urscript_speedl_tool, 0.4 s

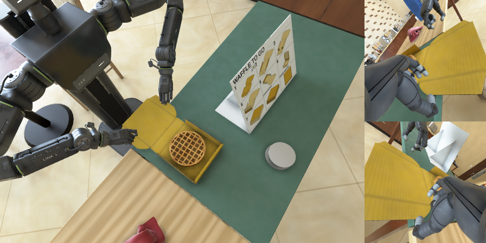R -297 779 278, 19 98 4, 92 -19 33, 30, tips 13 10 91, 13 69 92, 5 37 62, -8 34 55, -18 33 50. L -146 778 480, 0 98 -19, 10 19 98, 45, tips 13 -10 91, 18 -68 105, 4 -69 96, -10 -61 91, -20 -51 79. Base. Camera 826, -8 91 41, 100 8 0

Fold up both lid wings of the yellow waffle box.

speedl(in_tool([0.000, 0.000, 0.000, 0.00, 0.00, 0.00]), a=5) # right
rq_move(162) # right
set_thumb([0.000, 0.000, 0.000]) # right
set_index([0.005, -0.005, 0.005]) # right
set_middle([-0.003, 0.002, 0.008]) # right
set_ring([-0.002, 0.000, 0.008]) # right
set_little([-0.003, 0.000, 0.006]) # right
speedl(in_tool([0.000, 0.000, 0.000, 0.00, 0.00, 0.00]), a=5) # left
rq_move(82) # left
set_thumb([0.000, 0.000, 0.000]) # left
set_index([0.000, -0.022, 0.001]) # left
set_middle([-0.003, -0.015, 0.011]) # left
set_ring([0.000, -0.014, 0.010]) # left
set_little([0.000, -0.013, 0.012]) # left
set_base([0.000, 0.000, 0.000])
